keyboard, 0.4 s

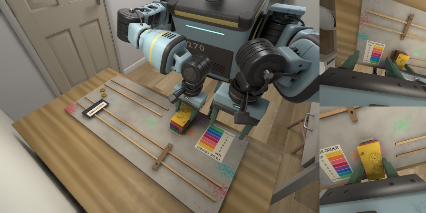R 91 481 431, -7 100 5, -79 -9 61, 54. L 185 378 280, -1 100 0, -80 -1 59, 75. Base. Camera 561, -1 72 70, 100 2 0

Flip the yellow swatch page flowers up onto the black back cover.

R> f1 x5
